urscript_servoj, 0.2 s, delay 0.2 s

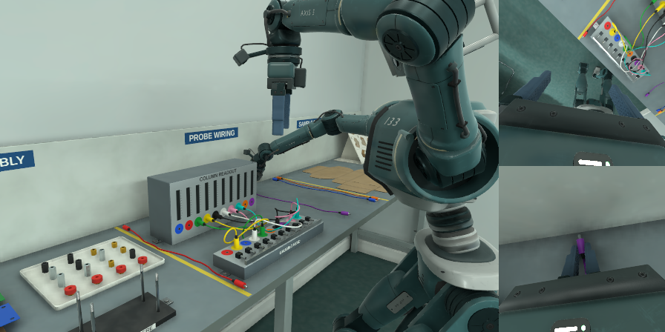R joints 91 58 -121 65 -103 35 -133, 608 -534 23, 52 -23 -82, -42 -91 -1, 12. L joints 151 44 -119 105 134 -97 53, 363 205 377, 0 0 -100, 0 -100 0, 110. Torso joints 357. Base. Camera 288 905 450, 19 -96 -22, -98 -20 1
servoj([1.5920, 1.0158, -2.1156, 1.1413, -1.8032, 0.6028, -2.3165]) # right
rq_move(227) # right
servoj([2.6364, 0.7708, -2.0698, 1.8342, 2.3338, -1.7010, 0.9216]) # left
rq_move(0) # left
set_torso([0.357])
set_base([0.000, 0.000, 0.0000])

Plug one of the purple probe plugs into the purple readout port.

servoj([1.8206, 1.2213, -2.0976, 1.5296, -1.9694, 0.8551, -2.1885]) # right
rq_move(255) # right
